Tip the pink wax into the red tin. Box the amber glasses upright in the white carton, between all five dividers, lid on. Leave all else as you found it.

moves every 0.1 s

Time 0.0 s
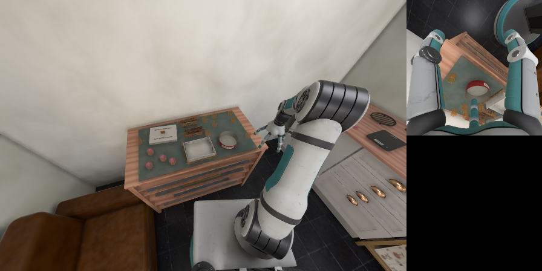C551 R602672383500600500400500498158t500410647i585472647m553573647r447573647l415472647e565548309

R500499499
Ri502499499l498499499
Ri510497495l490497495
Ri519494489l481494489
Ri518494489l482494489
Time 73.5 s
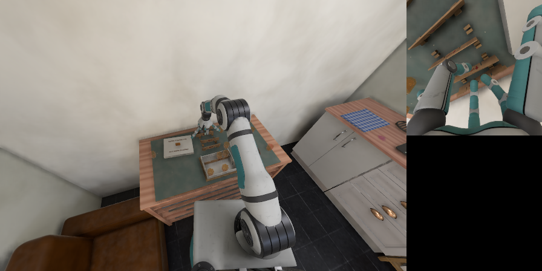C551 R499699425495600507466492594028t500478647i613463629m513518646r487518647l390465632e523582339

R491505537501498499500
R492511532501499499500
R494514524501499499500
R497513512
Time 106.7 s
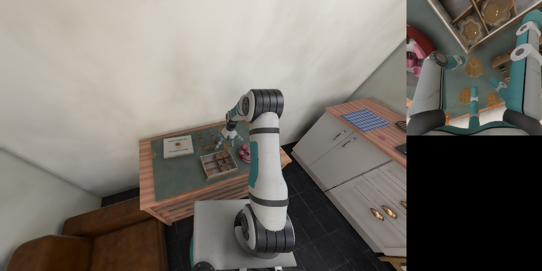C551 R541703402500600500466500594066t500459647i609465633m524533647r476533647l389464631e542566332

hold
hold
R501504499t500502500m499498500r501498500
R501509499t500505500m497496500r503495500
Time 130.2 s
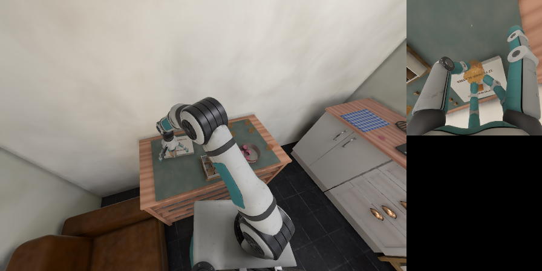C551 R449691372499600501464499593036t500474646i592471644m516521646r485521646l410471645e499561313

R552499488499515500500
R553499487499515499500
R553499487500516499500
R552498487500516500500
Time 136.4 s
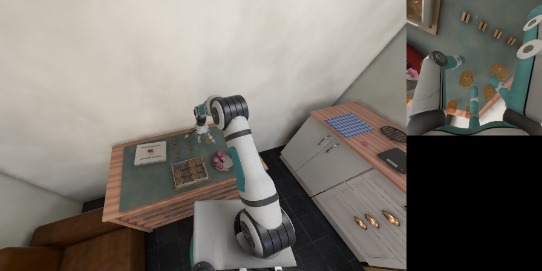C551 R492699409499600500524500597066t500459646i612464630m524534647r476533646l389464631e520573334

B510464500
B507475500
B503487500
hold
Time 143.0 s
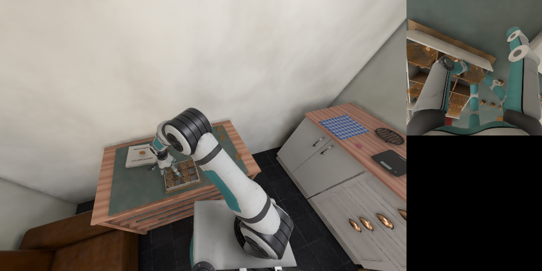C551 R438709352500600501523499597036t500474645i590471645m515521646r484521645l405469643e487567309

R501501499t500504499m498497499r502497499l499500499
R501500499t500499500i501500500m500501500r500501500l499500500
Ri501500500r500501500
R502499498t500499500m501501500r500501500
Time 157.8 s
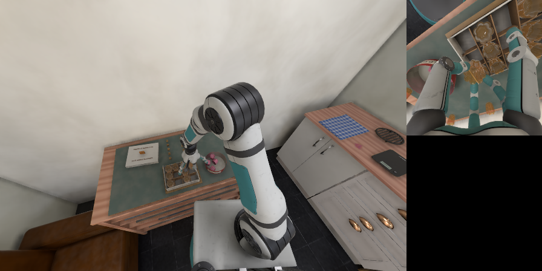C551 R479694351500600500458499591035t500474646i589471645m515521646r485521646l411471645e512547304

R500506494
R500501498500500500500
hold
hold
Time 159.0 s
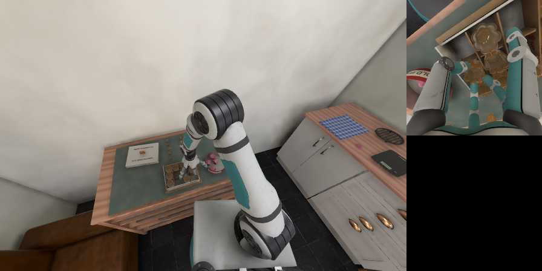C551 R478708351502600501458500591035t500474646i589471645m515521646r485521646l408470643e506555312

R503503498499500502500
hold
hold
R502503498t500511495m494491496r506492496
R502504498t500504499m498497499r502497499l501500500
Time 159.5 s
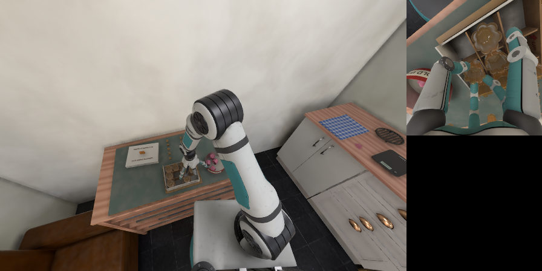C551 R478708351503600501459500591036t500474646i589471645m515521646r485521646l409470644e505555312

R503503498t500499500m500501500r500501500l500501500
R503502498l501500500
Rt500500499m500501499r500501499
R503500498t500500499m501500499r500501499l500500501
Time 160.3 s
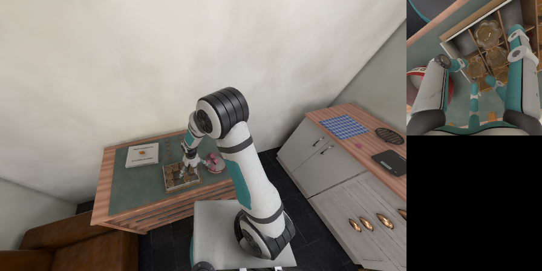C551 R480704353501600500458500591052t500465646i595469643m520527646r480527646l403468641e509553310

R520483533500502501500t500494500i514495489l486496490
R525492540i511496491m502503500r498503500l491497493
R527497544500501500500l494498495
R527498544500501500500i504499497
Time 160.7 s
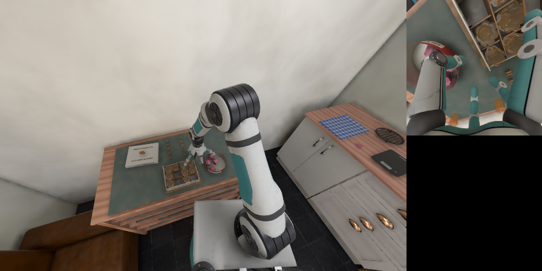C551 R489699370500600500460500592065t500459646i610464632m524532646r477533646l389464630e516554316

R526499543501502500500i503499498
R526499543
R527499544501501499500
R527499544500502499500
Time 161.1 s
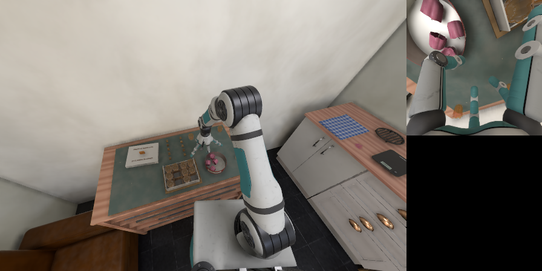C551 R501699389500600500462500593065t500459646i613463629m524533646r477533646l387463629e522560325

R527499544500502500500
R527499543
R527499543501501500500
R527499544501502500500
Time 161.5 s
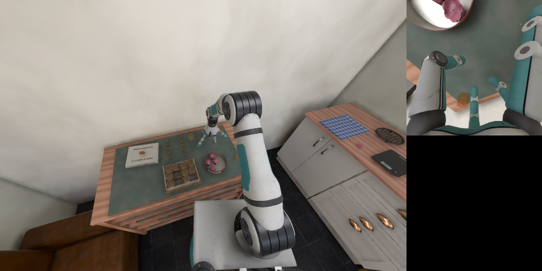C551 R513699409500600499464500593065t500459646i613463629m524533646r477533646l387463629e528570333

R526499544
R526499543501502500500
R527499543
R527500543501501500500
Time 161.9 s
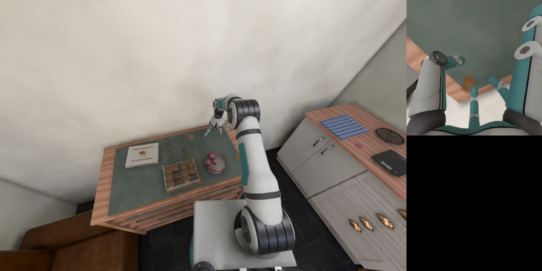C551 R524699429499600500467500594065t500459646i613463629m524533646r477533646l387463629e534584342

R524502539501501500500
R520504534
R514507523501501499500
R508508511
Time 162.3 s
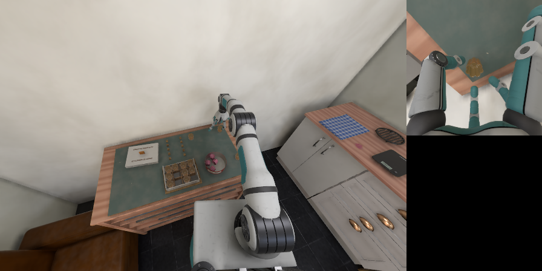C551 R533702443500600499468501595065t500459646i613463629m524533646r477533646l387463629e537604347

R503504504
hold
R501499499
hold
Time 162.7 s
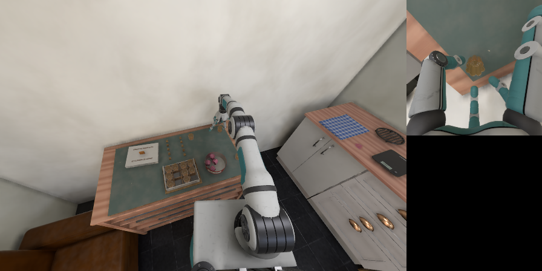C551 R534703445500600500468500595065t500459646i613463629m524533646r477533646l387463629e538607348

R501500498m499499500r500499500
R500504498500500501500t500504500m497496500r502497500
R499508498t500507500m495494500r504494500
R499511498t500510500m494492500r506492500
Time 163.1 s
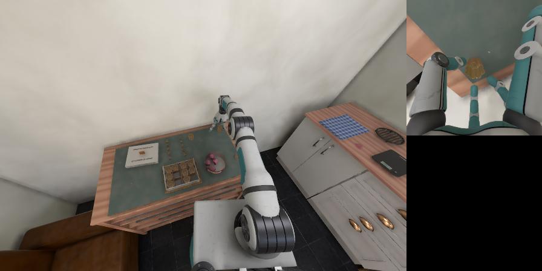C551 R533706445500600500468500595056t500464646i613463629m521529647r479529646l387463629e538608348

R500510498t500511500m493491500r507491500
R501507498t500511500m493490500r507491500
R501504499t500501500m499499500r501499500
R501502499t500505498i499500501m497495498r503496498l501501501
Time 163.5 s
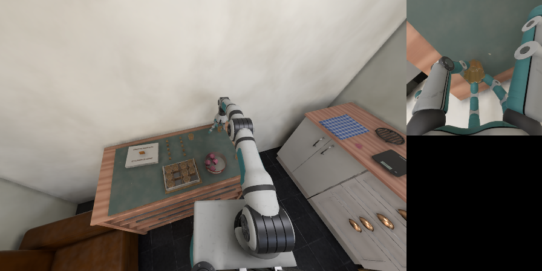C551 R533709445500600500468500595039t500472647i613463629m516522647r484522647l387463629e538611349

R501502498t500511494i496501504m494492494r505492495l504502504
Rt500515492i493502506m492489493r508489494l507502506
R501500498t500514493i493502506r507490495
Ri494502505m493489495l506502505
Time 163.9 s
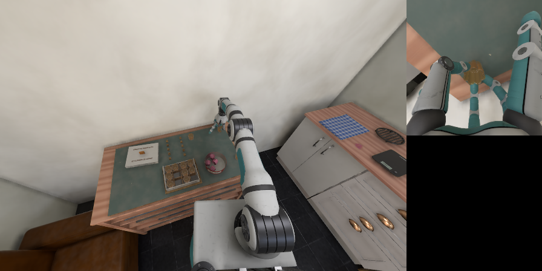C551 R533710445500600500468500595036t500474645i607465634m515521645r485521645l393465634e538611349

R501498498i494502505l506502505
R501492499i494502505l506502505
R501485499
R500472498
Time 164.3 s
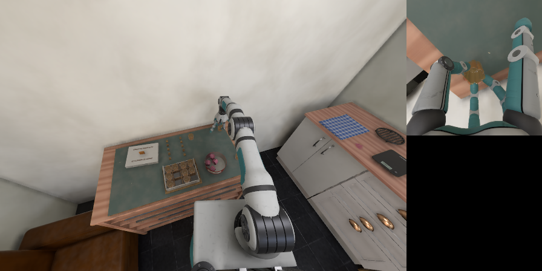C551 R533706444500600500468500595036t500474645i600467640m515521646r485521645l400467640e538609348

R499461496
R491464486500501500500
R482476474
R475485465500501500500
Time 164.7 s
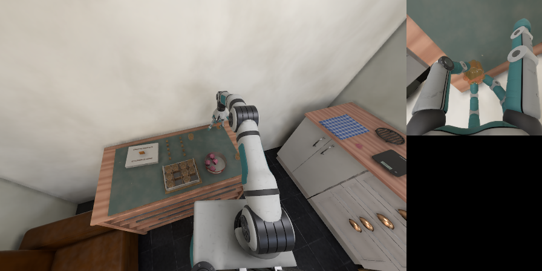C551 R527693437500600500469499595036t500474645i600467640m515521646r485521645l400468640e535591344

R471492460
R468497457500501500500
R468499456499502500500
R469499456
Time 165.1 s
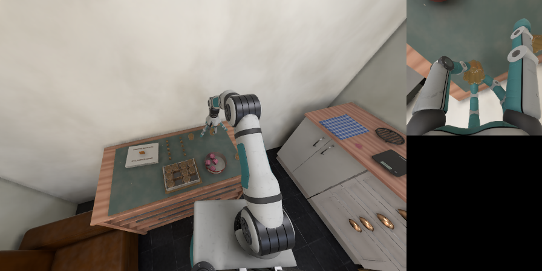C551 R513692419500600500472500596036t500474645i600467640m515521646r485521645l400468640e529573336

R469499457500501501500
R468499457500502501500
R468499456
R468499457499501500500
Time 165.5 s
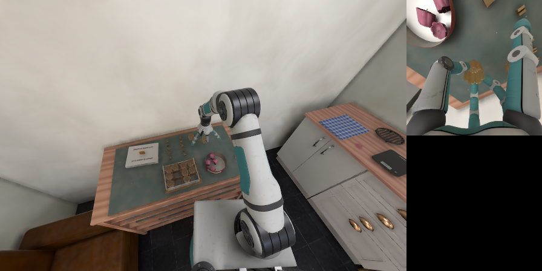C551 R498692400500600501473499596036t500474645i600467640m515521646r485521645l400468640e522563327

R468499457
R469499457500501500500
R469499456500502501500
R468498457
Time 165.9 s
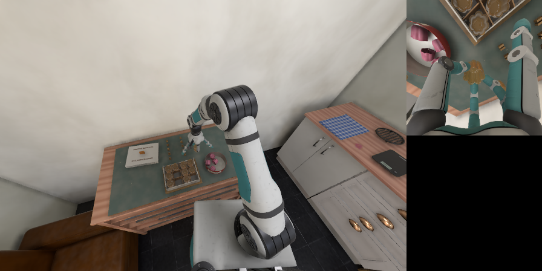C551 R483692381499600501476499597036t500474645i600467640m515521646r485521645l400468640e516556318

R468498457499501500500
R468499457499501500500
R468499457500501501500
R469499457500502501500
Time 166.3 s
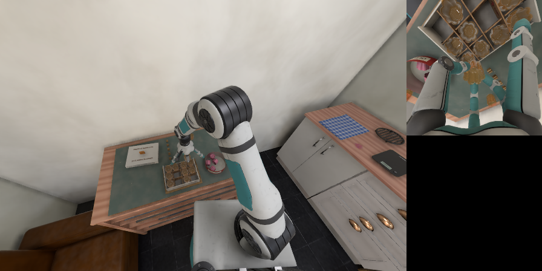C551 R469692363500600501477499597036t500474645i600467640m515521646r485521645l400468640e509552309

R469499457
R470500458499501500500
R472503462
R479506471m492489494r508490495
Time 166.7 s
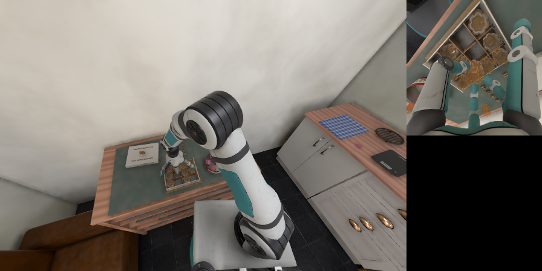C551 R455693346500600500479500598036t500474645i600467640m515521646r485521645l400468640e502550302

R489509483500501501500
R496508492
hold
R501500499
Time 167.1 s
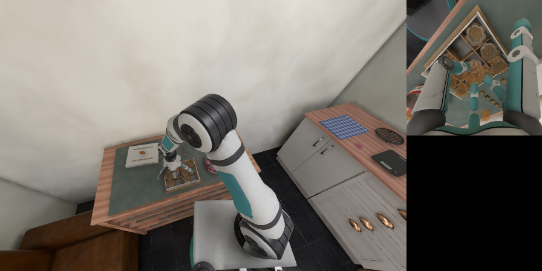C551 R453696343499600501480499598036t500474645i600467640m515521646r485521646l400468640e499552300

hold
hold
R502506500
R502514500499499500500
R502521499
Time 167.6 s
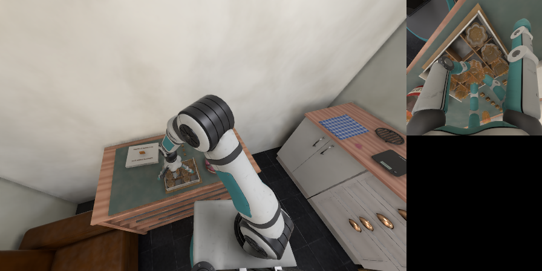C551 R453699343499600500479500598036t500474645i600467640m515521646r485521646l400468640e498554302

R501524499
R501520499
R501513499
R501506499
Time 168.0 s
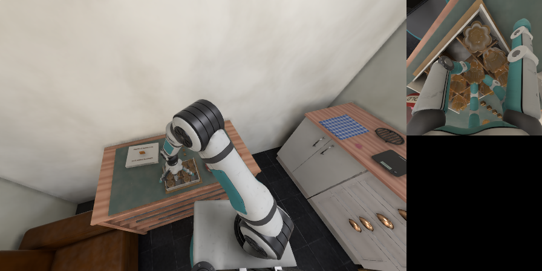C551 R454708343500600499479501598036t500474645i600467640m515521646r485521646l400468640e494559306

hold
hold
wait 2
R501500499t500507497m496494497r504495497
Rt500500501m500499500r500499500
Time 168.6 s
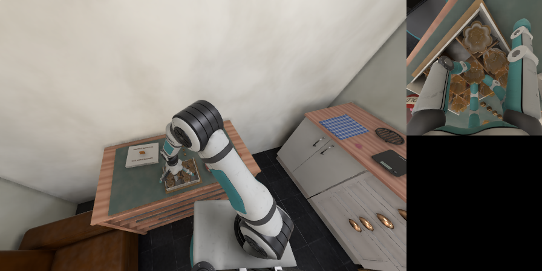C551 R453709343499600500479500598036t500474645i600467640m515521646r485521646l400468640e494559306

Rt500499500m500501500r500501500
Rm500501500r500501500
R501499499t500500499m501501500r500501500
R501497499t500499499m501502500r499501500
R502492499t500495500i501500499m504505500r497505500l499500499
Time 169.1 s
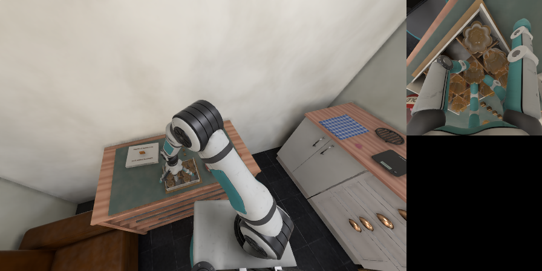C551 R453708343499600500479500598040t500471645i600467640m516522646r484522646l400468640e494559306

R504486500t500489500i507498495m507510500r494508500l493498495
R514480504t500488501i508498494m507510501r493509501
R527477508500498499500t500493501i509497493r495507501l491497493
R540483512500497499500t500497501i506498494l493498494
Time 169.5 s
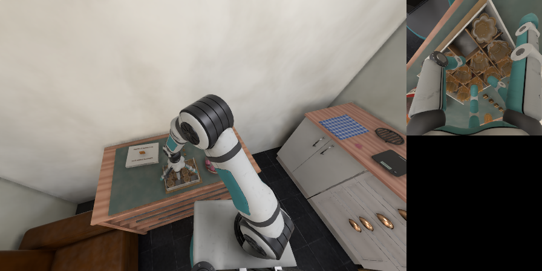C551 R458702344499600500479500598060t500461646i606466636m522531646r478530646l395466636e500553304

R548492514500497500500i505498495r498502500l494498495
R551498516500497500500i504499496l496499496
R551499516500497500500i502499498l497499497
R551499515500497500500i505498495
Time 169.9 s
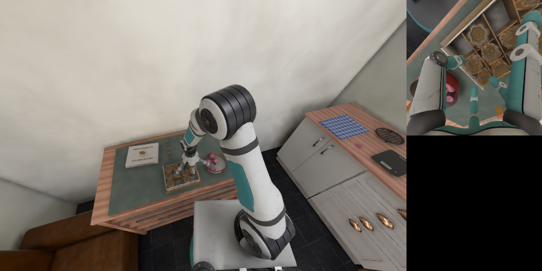C551 R481699352499600499473501596065t500459647i608465633m524533647r476533647l388464630e511549308

R551499515501496499500i502499498
R551499516501496499500
R552499516500497499500i503499498
R552499516500497499500
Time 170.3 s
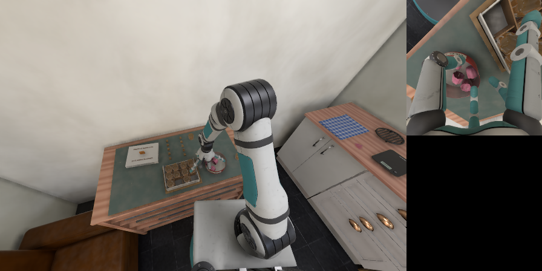C551 R501699358499600499468500595065t500459647i608465634m524533647r476533647l388464629e522548311

R551499515500497500500i504499496
R551499515500497500500i503499497
R551500516501497499500
R551500516501497499500
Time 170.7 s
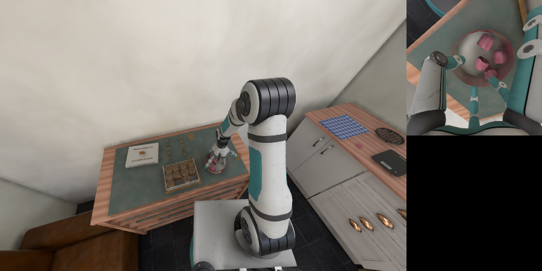C551 R526699366499600499463500593065t500459647i612463630m524533647r476533647l387464629e534549315

R551499516500496499500
R551499515500496499500
R551500516501497499500
R547502514500497499500
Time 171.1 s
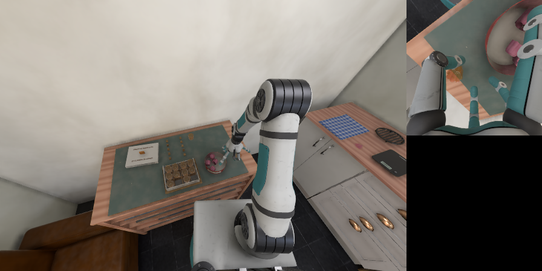C551 R548699373500600500458500591065t500459647i612463630m524533647r476533647l387464629e545551318

R541505512500497500500
R527508508
R514508504
R505505501
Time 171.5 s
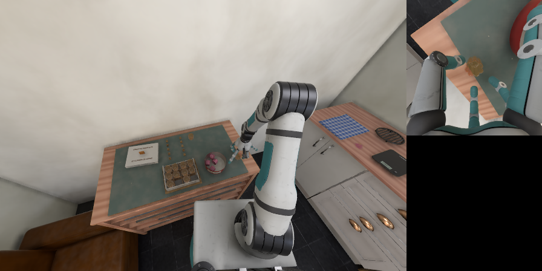C551 R561703377499600499456500590065t500459647i612463630m524533647r476533647l387464629e552555322

hold
hold
hold
hold
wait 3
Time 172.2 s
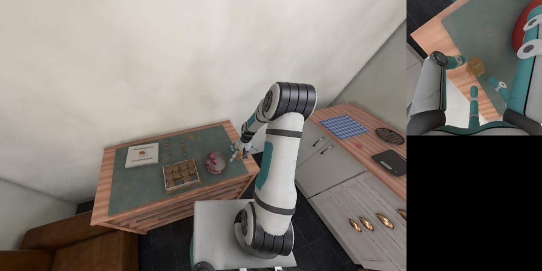C551 R561703377500600500456500590065t500459647i612463630m524533647r476533647l387464629e552555322

hold
R499505499t500504500m498497500r502497500
R498510499501500500500t500507500m496494500r504495500
R498512499t500510500m494491500r506492500
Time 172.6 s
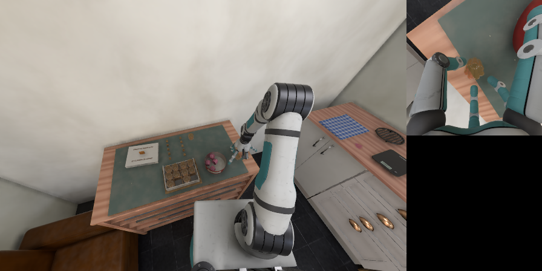C551 R560706377500600500456500590060t500462647i612463630m522531647r477531647l387464629e552557324

R500510499t500511500m493490500r507491500
R501507499t500511500m493490500r507490500
R501504499t500502499m498498499r501498499
R500502499t500507497i498501502m496494497r504495497l503501502
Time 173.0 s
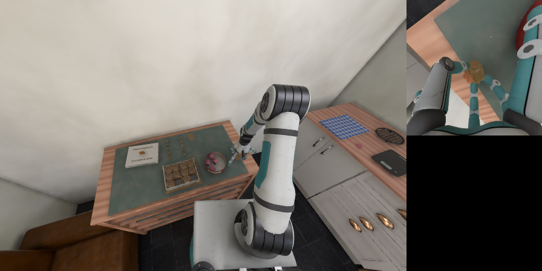C551 R560709377500600500456500590039t500472647i612463630m516522647r483522647l388464629e552559326

Rt500513493i494502505m493491494r506492495l506502505
R500501499t500516492m492488493r508489494l506502505
Rt500515493i494502505m492489494l506502505
Ri494502505l506502505
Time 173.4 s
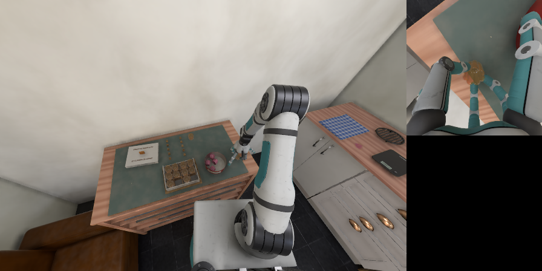C551 R560710377500600500456500590036t500475645i606465635m515521646r484521645l394466635e552559326

R501498499i494502505l506502504
R501493499i494502504l506502504
R501485499i494502504l507502504
R500472499i494502504l507502504
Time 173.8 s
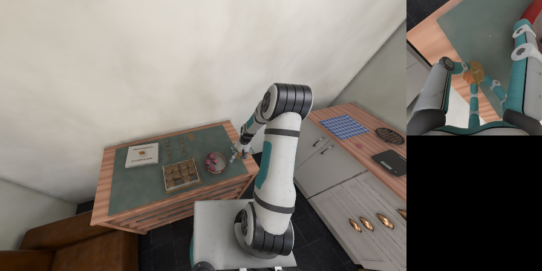C551 R560705377500600500456500590036t500475645i599468640m515521646r484521645l402468640e552557324

R497463497i493502504l507502504
R483465491500501500500
R468474484500502500500l505502503
R458486480500503500500i496501502l505501503
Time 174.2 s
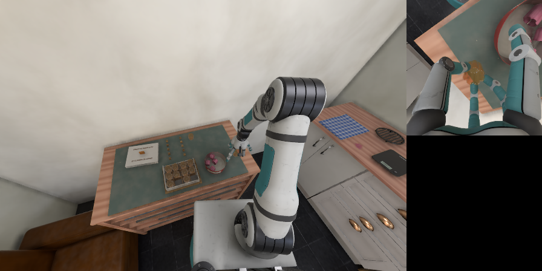C551 R550692373500600501458499591036t500475645i593470643m515521646r484521645l408470644e547547314

R454495478499503500500
R453499478499503500500
R453499478500503500500
R453499477500503501500
